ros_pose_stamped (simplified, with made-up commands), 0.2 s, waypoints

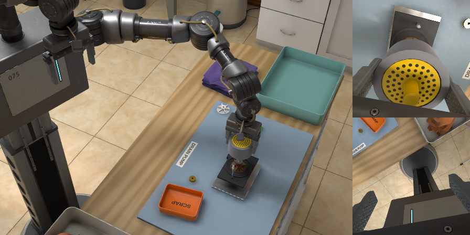R 315 38 1473, 0 0 -100, 0 -100 0, 110. L 589 473 1041, 0 0 -100, -95 -31 0, 88. Base. Camera 1213 -418 2281, -51 47 -72, 69 73 -1
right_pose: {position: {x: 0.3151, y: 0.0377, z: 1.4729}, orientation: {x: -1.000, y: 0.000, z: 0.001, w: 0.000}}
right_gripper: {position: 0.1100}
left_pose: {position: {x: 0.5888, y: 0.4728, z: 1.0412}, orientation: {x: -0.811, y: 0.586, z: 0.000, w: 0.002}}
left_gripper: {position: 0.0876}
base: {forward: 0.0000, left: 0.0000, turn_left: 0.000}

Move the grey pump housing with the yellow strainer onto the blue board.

right_pose: {position: {x: 0.3142, y: 0.0375, z: 1.4732}, orientation: {x: -1.000, y: 0.000, z: 0.001, w: 0.000}}
left_pose: {position: {x: 0.5616, y: 0.4677, z: 1.0658}, orientation: {x: -0.811, y: 0.586, z: 0.000, w: 0.001}}
left_gripper: {position: 0.0777}
